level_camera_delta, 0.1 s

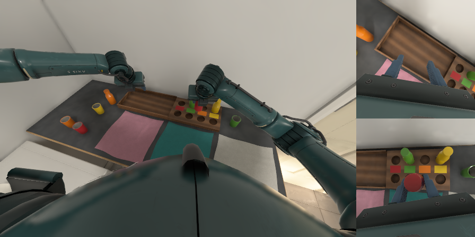R 97 372 396, 4 86 50, 100 0 -8, 38. L -204 372 487, -2 86 51, 100 0 5, 58. Base. Head 6 52. Camera 529, 0 78 62, 100 0 0

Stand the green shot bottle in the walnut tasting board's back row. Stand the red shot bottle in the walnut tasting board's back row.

R464504520500501500496 L454503507500494500500 B500500500
